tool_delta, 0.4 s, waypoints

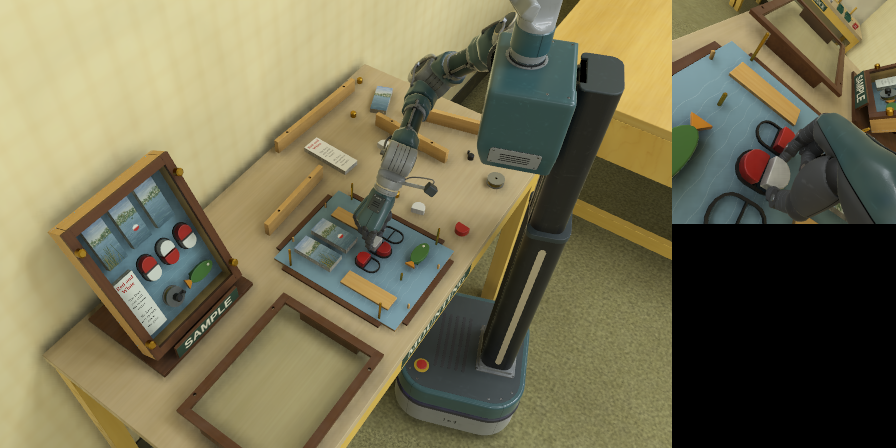R 97 1288 1004, -2 100 1, -57 0 -82, 18, tips 14 23 124, 15 67 126, 7 45 62, -10 43 56, -22 41 51. Base. Camera 1326, 0 77 63, 100 0 0

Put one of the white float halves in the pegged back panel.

R501499515500500500485t501518496i503482495m500499501r500500500l501500500 B500500500
